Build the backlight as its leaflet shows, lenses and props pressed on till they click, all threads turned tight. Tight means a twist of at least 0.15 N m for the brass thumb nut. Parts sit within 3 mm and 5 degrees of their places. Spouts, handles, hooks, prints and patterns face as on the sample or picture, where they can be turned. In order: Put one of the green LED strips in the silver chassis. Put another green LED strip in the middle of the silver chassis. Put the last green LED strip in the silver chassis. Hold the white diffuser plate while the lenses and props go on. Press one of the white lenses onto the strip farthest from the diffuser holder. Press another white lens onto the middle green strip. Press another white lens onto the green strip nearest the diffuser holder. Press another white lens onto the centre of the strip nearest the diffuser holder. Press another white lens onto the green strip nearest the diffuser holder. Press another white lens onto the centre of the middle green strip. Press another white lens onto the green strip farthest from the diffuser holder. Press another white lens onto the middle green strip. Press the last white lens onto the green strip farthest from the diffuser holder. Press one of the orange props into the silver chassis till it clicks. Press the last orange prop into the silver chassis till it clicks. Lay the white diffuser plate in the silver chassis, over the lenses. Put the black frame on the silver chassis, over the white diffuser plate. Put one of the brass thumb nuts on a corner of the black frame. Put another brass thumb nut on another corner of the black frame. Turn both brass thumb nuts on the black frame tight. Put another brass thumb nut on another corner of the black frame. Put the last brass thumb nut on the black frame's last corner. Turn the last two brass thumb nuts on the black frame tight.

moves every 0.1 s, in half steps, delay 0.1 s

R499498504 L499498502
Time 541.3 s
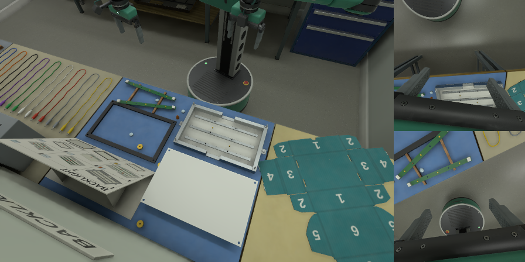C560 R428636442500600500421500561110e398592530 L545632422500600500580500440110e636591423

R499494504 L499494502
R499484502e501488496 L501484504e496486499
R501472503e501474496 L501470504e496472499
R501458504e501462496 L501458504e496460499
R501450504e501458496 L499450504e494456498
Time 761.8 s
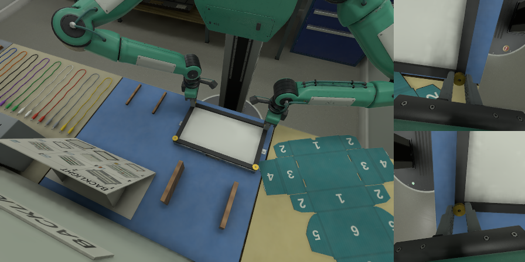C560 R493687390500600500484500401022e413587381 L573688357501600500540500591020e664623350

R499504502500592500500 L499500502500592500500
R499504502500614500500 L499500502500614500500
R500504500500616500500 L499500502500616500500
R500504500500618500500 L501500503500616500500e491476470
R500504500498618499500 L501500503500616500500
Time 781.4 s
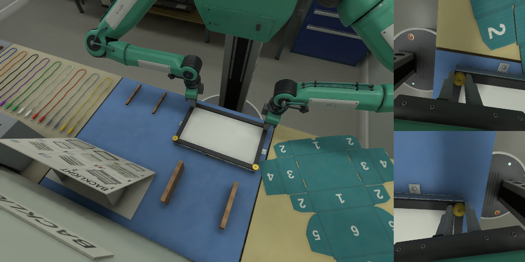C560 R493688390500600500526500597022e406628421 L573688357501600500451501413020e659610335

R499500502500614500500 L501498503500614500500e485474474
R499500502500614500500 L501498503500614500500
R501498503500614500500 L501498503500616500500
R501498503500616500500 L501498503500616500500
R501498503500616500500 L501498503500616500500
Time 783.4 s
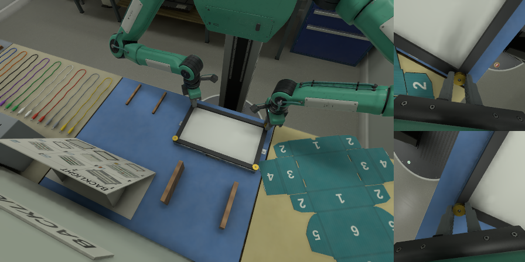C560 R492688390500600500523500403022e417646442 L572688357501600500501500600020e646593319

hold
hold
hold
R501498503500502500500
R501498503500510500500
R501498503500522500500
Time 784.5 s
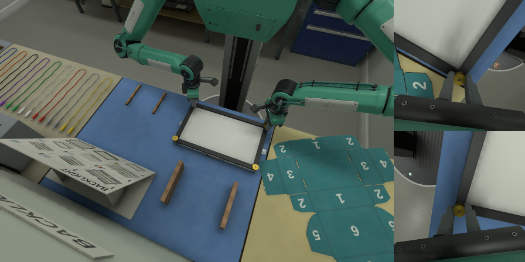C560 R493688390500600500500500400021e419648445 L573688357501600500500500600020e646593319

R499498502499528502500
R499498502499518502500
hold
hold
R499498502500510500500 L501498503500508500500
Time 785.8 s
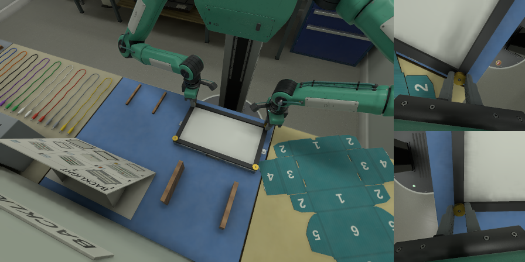C560 R493688390499600500477500403020e422651448 L573688357501600500506500600020e645592318

R499498502500502500515 L501498503500500500515
hold
hold
R501500503
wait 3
R499476502 L499478502
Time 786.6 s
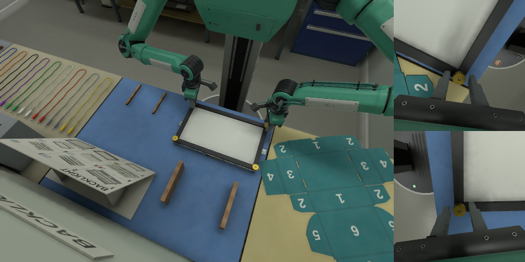C560 R493688390499600500476500403035e423651448 L573688357501600500506500600035e646592318

R497454501 L500456500
R492444497 L504444495500498500500
R483448494 L509446484498492499500
R456452486 L520452458498478499500
R428458476498500499500 L531458430501464498500
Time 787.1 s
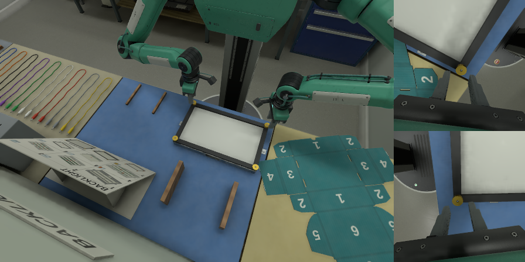C560 R491678389500600500476500403035e422650445 L574678355501600500504500600035e650586319

R408458467 L542460411501454498500
R402460466 L544462405498452499500
R415466470 L539468420498458499500
R438476477501500498500 L530476440500468500500
R466486489 L517486468500482500500
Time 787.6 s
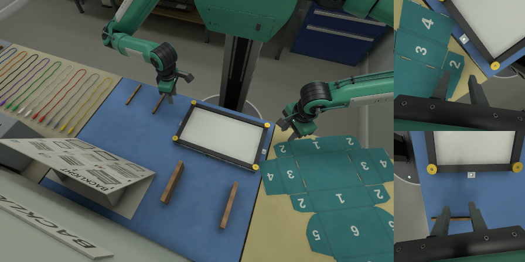C560 R469668381500600499476499403035e408638448 L583668334501600500467500594035e667576332

L506494489
hold
R499500502
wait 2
L499498504
hold
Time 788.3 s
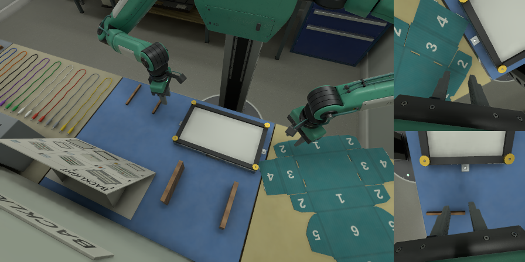C560 R465666380501600499476500403035e406635448 L586667330501600500460500592035e670575334

hold
hold
hold
hold
hold
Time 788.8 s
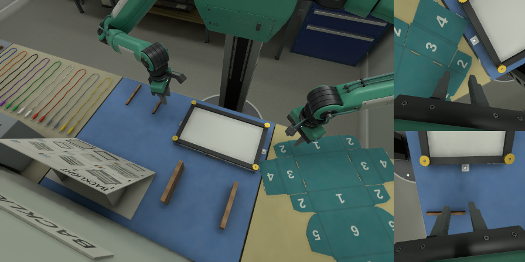C560 R465666380501600499476500403035e406635448 L585667330501600500460500592035e670575334

hold
hold
hold
hold
hold
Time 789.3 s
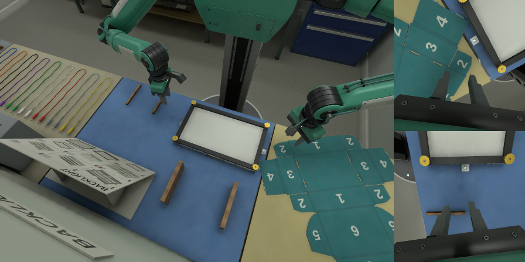C560 R465666380501600499476500403035e406635448 L585667330501600500460500592035e670575334

done
